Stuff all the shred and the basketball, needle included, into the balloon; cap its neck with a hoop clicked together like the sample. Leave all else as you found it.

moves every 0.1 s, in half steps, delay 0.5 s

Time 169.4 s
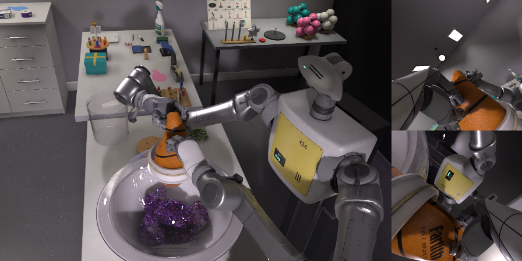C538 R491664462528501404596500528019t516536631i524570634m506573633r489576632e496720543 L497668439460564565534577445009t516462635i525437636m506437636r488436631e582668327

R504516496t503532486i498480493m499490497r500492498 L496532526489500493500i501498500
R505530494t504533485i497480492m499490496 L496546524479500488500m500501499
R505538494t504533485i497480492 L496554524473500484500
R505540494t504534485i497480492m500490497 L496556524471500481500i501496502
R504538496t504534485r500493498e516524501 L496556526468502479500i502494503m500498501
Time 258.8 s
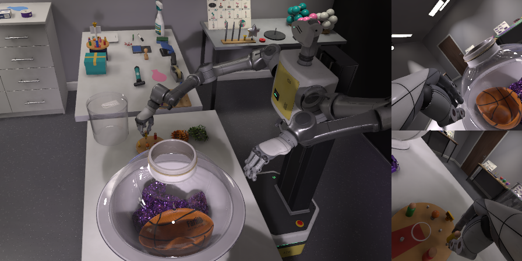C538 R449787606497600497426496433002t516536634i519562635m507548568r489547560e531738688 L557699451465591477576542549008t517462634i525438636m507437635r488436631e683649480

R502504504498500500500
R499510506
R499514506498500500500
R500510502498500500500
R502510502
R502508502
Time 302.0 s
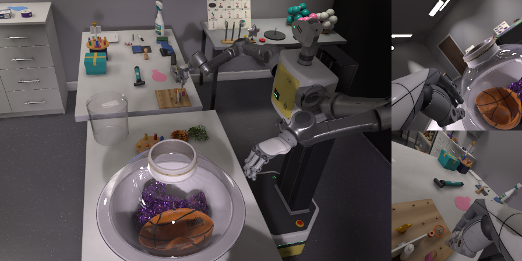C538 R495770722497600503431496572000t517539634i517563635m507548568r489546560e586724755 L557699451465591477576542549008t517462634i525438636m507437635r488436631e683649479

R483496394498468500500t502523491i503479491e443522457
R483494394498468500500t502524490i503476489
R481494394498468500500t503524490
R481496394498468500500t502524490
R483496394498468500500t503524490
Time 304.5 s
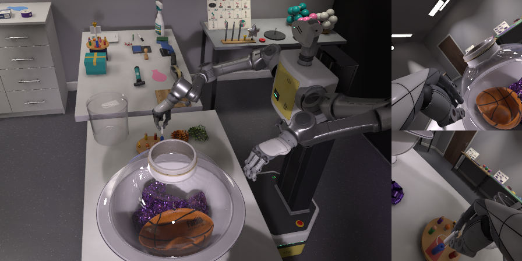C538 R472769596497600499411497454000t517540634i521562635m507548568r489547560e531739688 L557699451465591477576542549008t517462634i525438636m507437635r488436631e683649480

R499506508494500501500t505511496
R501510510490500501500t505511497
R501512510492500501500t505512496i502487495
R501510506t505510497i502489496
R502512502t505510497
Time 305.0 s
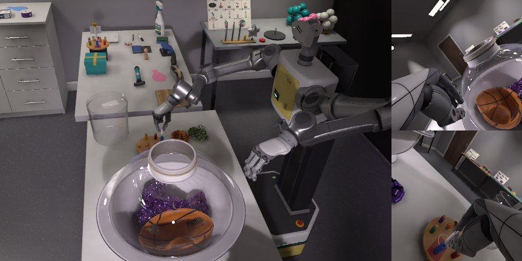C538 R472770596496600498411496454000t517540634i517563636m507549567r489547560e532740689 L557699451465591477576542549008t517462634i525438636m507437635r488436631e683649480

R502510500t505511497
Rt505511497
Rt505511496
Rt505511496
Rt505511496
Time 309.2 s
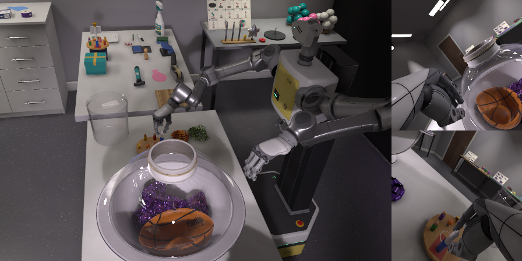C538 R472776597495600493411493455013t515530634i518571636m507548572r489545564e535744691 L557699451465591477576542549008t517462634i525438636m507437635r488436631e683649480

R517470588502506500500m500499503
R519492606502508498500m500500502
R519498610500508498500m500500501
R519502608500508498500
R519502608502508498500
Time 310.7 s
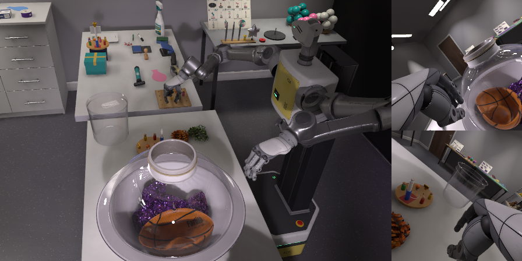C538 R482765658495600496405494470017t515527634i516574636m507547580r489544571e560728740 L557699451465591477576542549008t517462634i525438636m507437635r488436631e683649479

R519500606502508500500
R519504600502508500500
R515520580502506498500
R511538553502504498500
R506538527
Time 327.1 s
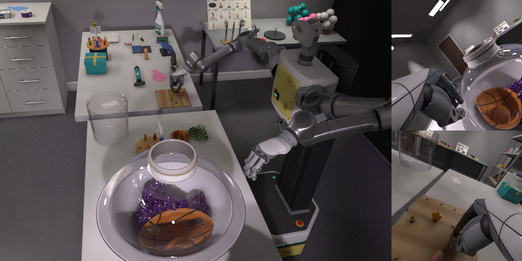C538 R486789718497598479400496495000t517541634i517564635m507547577r489544568e593718759 L557699451465591477576542549008t517462634i525438636m507437635r488436631e682649479

Rt502524490m500500497r500501497
R502498498t502524490m500500497
Rt502524490m500501497r500501499
Rt502524490
Rt502524490i504476490
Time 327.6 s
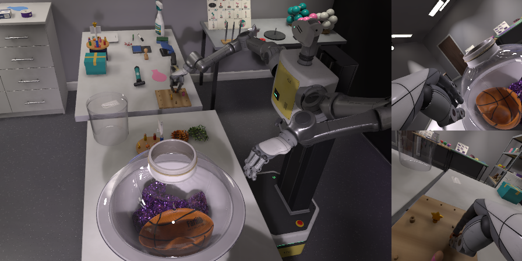C538 R486789718497598479400496495000t517541634i517564635m507547572r489545563e593718759 L557699451465591477576542549008t517462634i525438636m507437635r488436631e682649479

Rt502524490
R502490500t502524490
R502474500t502524491
R502448498t503524490
R501418494500498500500t503524490e491428507
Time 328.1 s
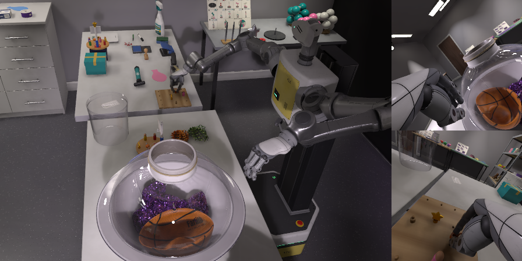C538 R486789718497598479400496495000t517541634i517564635m507548568r489546561e593718759 L557699451465591477576542549008t517462634i525438636m507437635r488436631e682649479

R498410474500490500500t503524490e482424502
R493424443500478500500t503524490e472448496
R489450423500468500500
R485470412500464500500
R486478410500462500500
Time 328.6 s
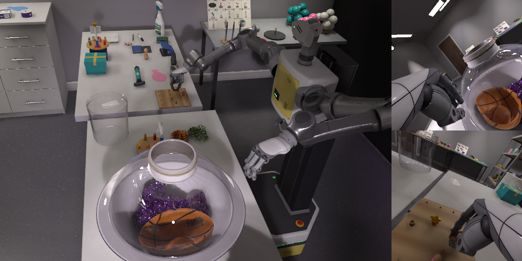C538 R486781718497598479400496495000t517541634i521564635m507548568r489546561e593710760 L557699452465591477576542549008t517462634i525438636m507437635r488436631e682649479

R488484409500462500500
R488484409498462500500
R488484409498462500500
R486482410500462500500
R486482410500462500500
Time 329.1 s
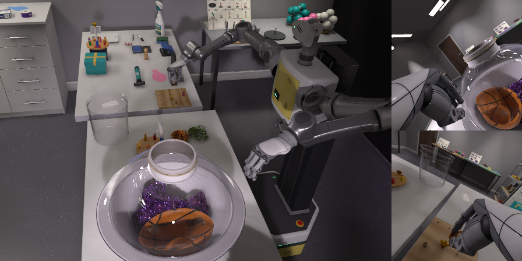C538 R483767701502598479404496472000t517541634i521564635m507548568r489546561e583706757 L557699451465591477576542549008t517462634i525438636m507437635r488436631e682649479

R486484410500464500500
R488484409500464500500t506524490
R488484409498464500500t506524490
R488482411498464500500t507524490
R488484411500462500500t507524490
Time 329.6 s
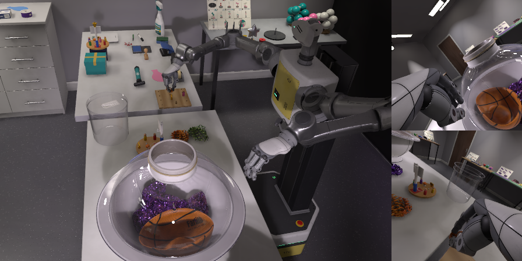C538 R479763677509598481420496441000t517541634i521564635m507548568r489546561e567715748 L557699451465591477576542549008t517462634i525438636m507437635r488436631e683649479

R488484409500462502500t507524490
R486484408500464502500t507524490
R488482411500464500500t508524490
R488484411500464500500t508524490
R488484411498464502500t508524490
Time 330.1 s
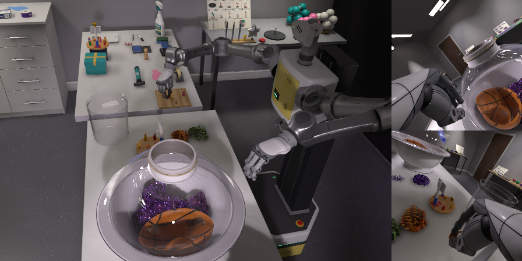C538 R475760653516598485444496418000t517541634i521564635m507548568r489546561e549721732 L557699451465591477576542549008t517462634i525438636m507437635r488436631e683649479

R488484411500464502500t509524490
R488482411500462500500t509524490
R488484409500462500500t509524490i501475489
R488484409500464502500t509524490
R487490413500466502500t509524490i502476490
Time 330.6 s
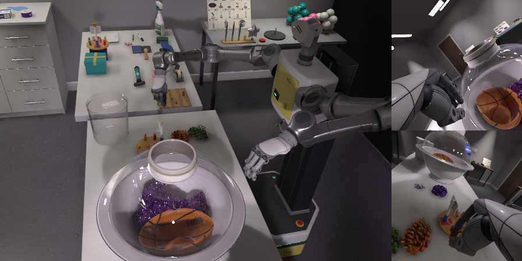C538 R471756629520598491475496403000t517541634i521564635m507548568r489546561e532722709 L557699451465591477576542549008t517462634i525438636m507437635r488436631e683649479

R489504419500466502500t509524490i504478491
R493528439500474502500t509524490
R499550470t509524490i503476490
R500554496t509523490i504477491
R502540504500500502500t509524490
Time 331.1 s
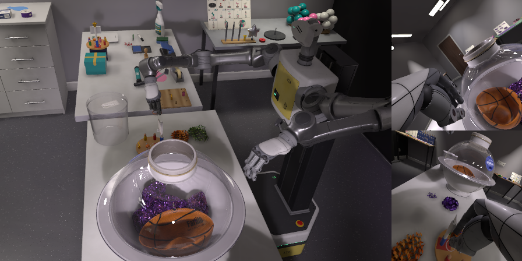C538 R467753605522598498508496400000t517541634i517564635m507548568r489546561e521716678 L557699451465591477576542549008t517462634i525438636m507437635r488436631e683649480

R504522504t509523490
Rt509523490i504476490
Rt509523490
R502498502t509523490
R502498502500500500500t509523490
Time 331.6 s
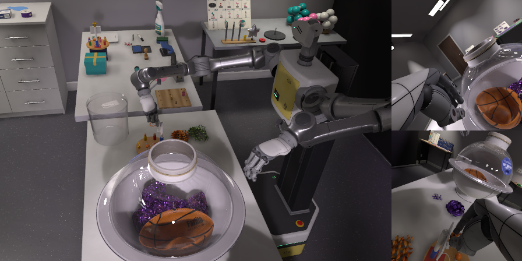C538 R466762595521598501523496403000t517542634i517565635m507548568r489546561e521717662 L557699451465591477576542549008t517462634i525438636m507437635r488436631e683649480

Rt509523490
Rt509523490
R502500504500498500500t509522490
R503504506t509522490
R503508506500496500500t509522491
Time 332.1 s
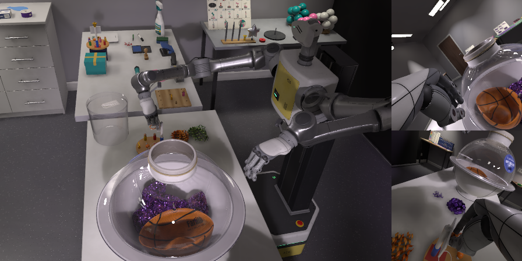C538 R466764595521598501523496403000t517542634i517565635m507548568r489546561e521717662 L557699451465591477576542549008t517462634i525438636m507437635r488436631e683649480

R501510506t509522491
R502508502t509522491
R504508500t509522491
R504508502t509522491
Rt508522491
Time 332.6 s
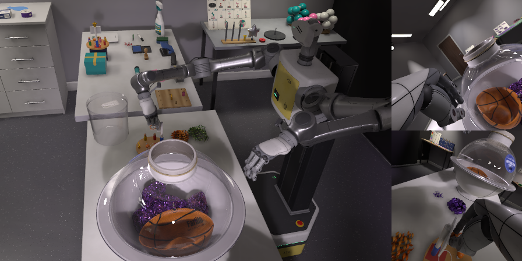C538 R466765595521598501524496403000t517542633i517565635m507548568r489546561e521717661 L557699451465591477576542549008t517462634i525438636m507437635r488436631e683649480

Rt508522491
Rt508522491
Rt508522491
Rt508522491
Rt508522491
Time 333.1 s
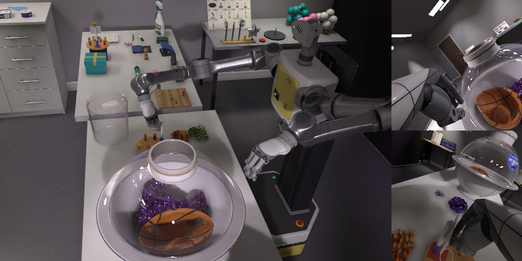C538 R466768595521598502526496403000t517542634i517565635m507548568r489546561e521718660 L557699451465591477576542549008t517462634i525438636m507437635r488436631e683649480

R504498504t508522491
Rt508522491
R504498504t508522491
Rt508522491
Rt508522491i504475489
Rt509526489i506471487
R504504502t509531485i504466482
R504508502t510532484i500464480
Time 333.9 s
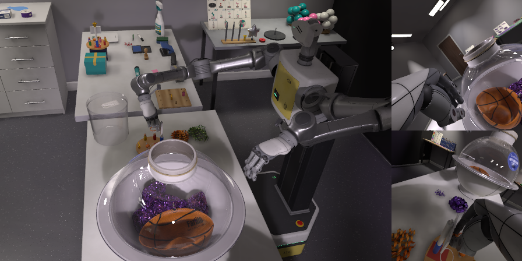C538 R466768596521598502526496403000t517542634i517565635m507548568r489546561e521718661 L557699451465591477576542549008t517462634i525438636m507437635r488436631e683649480

R502512502t510533483i506467483
R502512502t510533483
R502516504t510533483
R502518502t510532484
Rt510532484
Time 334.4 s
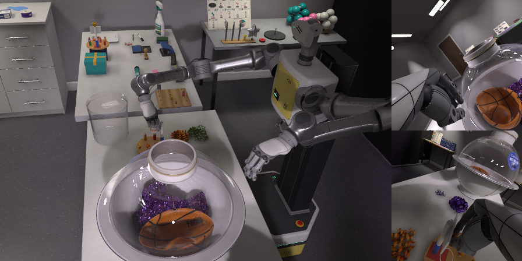C538 R466769596521598502526496403000t517542634i517564635m507548568r489546561e521719661 L557699451465591477576542549008t517462634i525438636m507437635r488436631e683649480

Rt510532484
Rt504533483
Rt504533483
Rt504533483
R502506504t504533483
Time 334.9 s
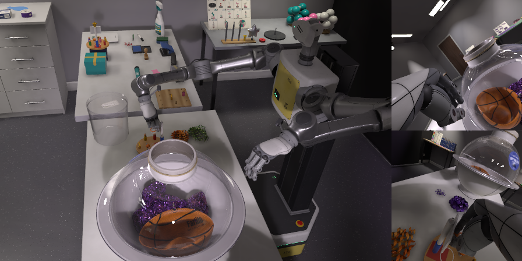C538 R466770596521598501526496403000t517542634i517564635m507548568r489546561e521719659 L558699451465591477576542549008t517462634i525438636m507437635r488436631e683649479

R502496504t504533483e498492504
R502492502t504533483
R502490502t504533483
Rt504534483
Rt504534483
Rt504534483
Rt504534483
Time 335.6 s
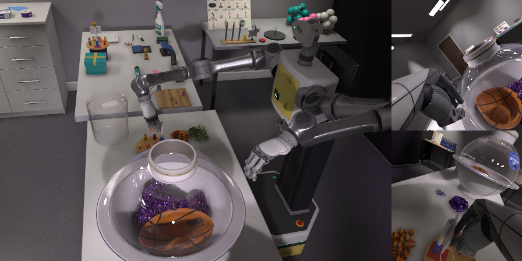C538 R466769596521598502526496403000t517542634i517564635m507548568r489546561e521718661 L557699451465591477576542549008t517462634i525438636m507437635r488436631e683649479

Rt504532484i506469484
R504498502t502516494i503484494
R504502502t500499500i500500501
R504504502i500501500
hold
Rt500500499i500500499
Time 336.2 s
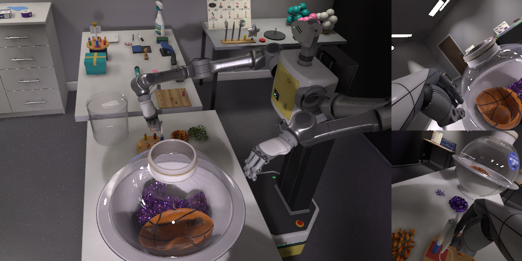C538 R466768596521598502526496403000t517542634i517564635m507548568r489546561e521717661 L557699451465591477576542549008t517462634i525438636m507437635r488436631e683649480

Ri500501500
Rt499495500i499505500m500500501r500500501
Rt499490500i499508500m500500504r500498505
Rt498490501m500499504r500499506
Rt499495500i499503500m499499508r500499506
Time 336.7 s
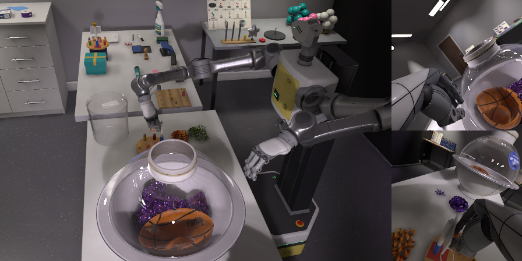C538 R466769596521598502526496403002t517539634i517566635m507548568r489546561e521718661 L557699451465591477576542549008t517462634i525438636m507437635r488436631e683649480

Rt500498500m499499508r500499506
R502470504t500499500
R502426504i500499500r500499503
R505400510500504500500m500501502
R510404523502510500500
R512436545502520500500
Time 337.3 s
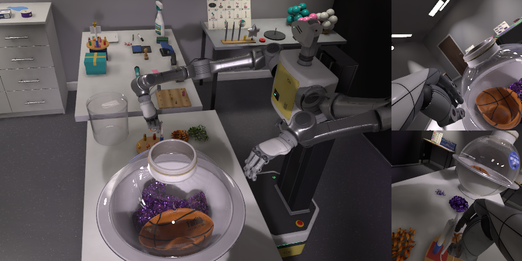C538 R466769596521598502526496403015t515529634i516574635m507547574r489545567e521718661 L557699451465591477576542549008t517462634i525438636m507437635r488436631e683649480

R518476570502528502500m500500501e512514611
R521506584502534502500
R524514588502538502500
R525516584502538502500
R525514584502536502500
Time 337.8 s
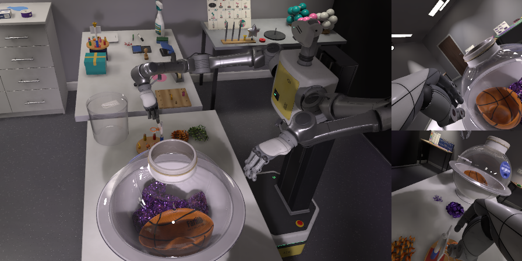C538 R467750598520598502521497402016t515528634i516574635m507547579r489543571e520712672 L557699451465591477576542549008t517462634i525438636m507437635r488436631e683649480

R523514584502536502500
R523514584502536504500
R523514584502536504500
R525516584502536502500
R525516582502536502500e559490579
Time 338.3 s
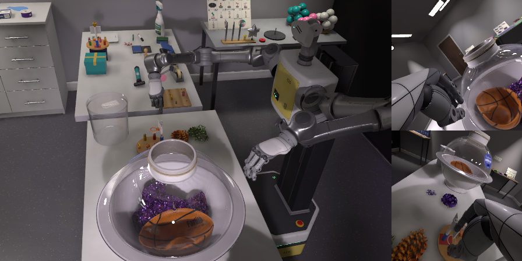C538 R472752619517598498489500401016t515528634i516574635m507547580r489543571e529719704 L557699451465591477576542549008t517462634i525438636m507437635r488436631e683649480

R523514582504536504500
R523514582504536504500
R523514584504538502500
R523514584502538502500
R523514582504536504500
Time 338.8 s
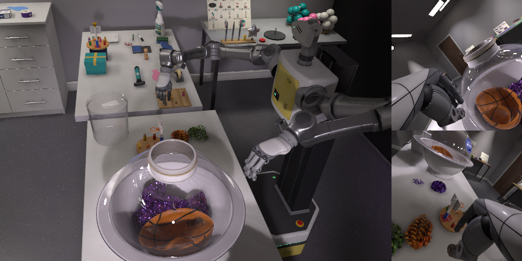C538 R478756641513599495457501410016t515528634i516574635m507547580r489543571e545719729 L557699451465591477576542549008t517462634i525438636m507437635r488436631e683649480

R525516582504536504500
R523514580504536504500
R523514580504536502500
R523514582504536502500
R523514582504536504500
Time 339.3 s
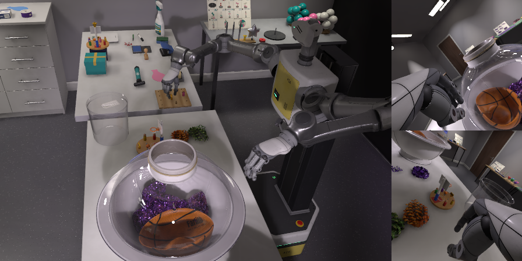C538 R483759662507600494429501430016t515528634i516574635m507547580r489543571e563714746 L557699451465591477576542549008t517462634i525438636m507437635r488436631e683649479

R525514582504536504500
R523514582504536504500
R523514580504536504500
R523516580504538502500
R523516580504538502500
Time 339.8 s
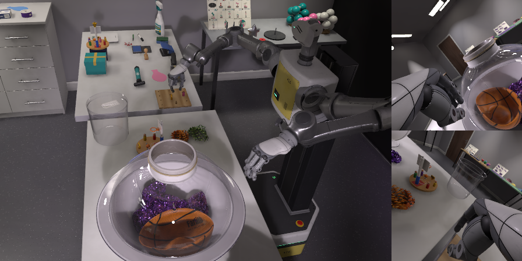C538 R489763684502600495410500457016t515528634i516574635m507547580r489543571e580706756 L557699451465591477576542549008t517462634i525438636m507437635r488436631e683649479

R520526572504532502500
R515542556504524502500
R509546533502514502500
R505536512502506502500
R504520502502502500500
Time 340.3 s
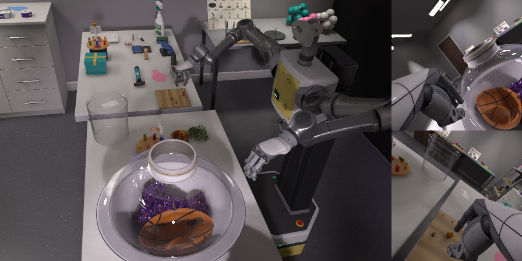C538 R495767705498600498401498489016t515528634i516574635m507547580r489543571e593698761 L557699451465591477576542549008t517462634i525438636m507437635r488436631e683649479

R502506498
R502500498
hold
hold
hold
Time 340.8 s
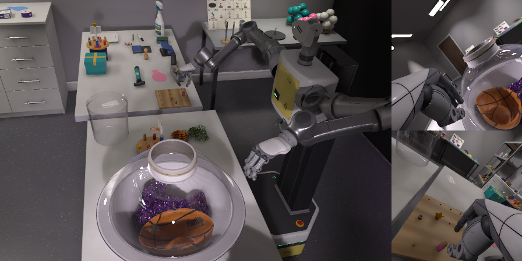C538 R497777715496600500400496504016t515528634i516574635m507547580r489543571e597706761 L557699452465591477576542549008t517462634i525438636m507437635r488436631e682649479

hold
R500498498
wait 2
R502502500
R504520498
R504540498
R502546498
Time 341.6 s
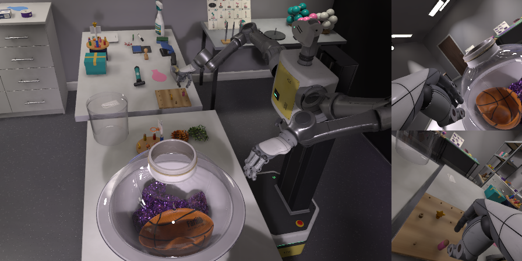C538 R497777715496600500400496504016t515528634i516574635m507547580r489543571e597706761 L557699451465591477576542549008t517462634i525438636m507437635r488436631e682649479

R502542500
R502530500
R502518500
R502506500
hold
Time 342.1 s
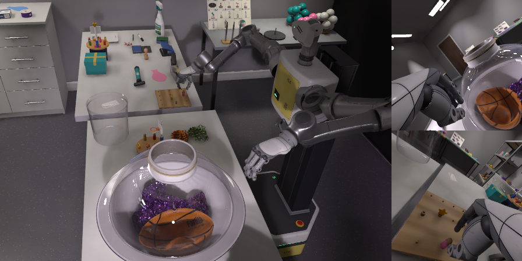C538 R497783714496600500400496504016t515528634i516574635m507547580r489543571e597714761 L557699451465591477576542549008t517462634i525438636m507437635r488436631e682649479

hold
hold
Rt500503500i500497500
Rt501505500i500495500
Ri500495500
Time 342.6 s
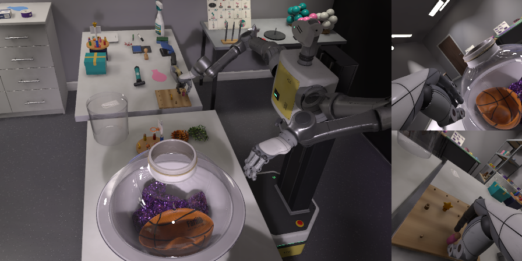C538 R497789714496600500400496504016t515528634i516574635m507547580r489543571e598718760 L557699451465591477576542549008t517462634i525438636m507437635r488436631e682649479

Rt500504500i500495500
Rt500503500i500495500
Rt501503500i501495500
Rt501504500i501495500
Rt500499500i501495500
Rt500503499i500496499
Rt501513496i502487495m500500497r500500498
